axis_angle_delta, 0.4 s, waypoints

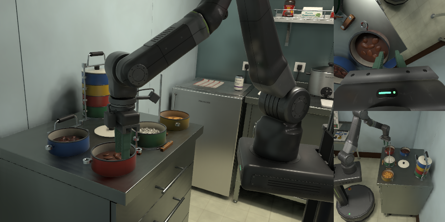R 512 278 80, 0 0 -100, -67 74 0, 32. Base. Camera 289 916 404, 16 -94 -29, -98 -18 6

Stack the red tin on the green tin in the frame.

position: 0.1 0.0 -3.3; rotation: 0.70 -0.26 0.67 0.2
base: 0.0 0.0 0.0
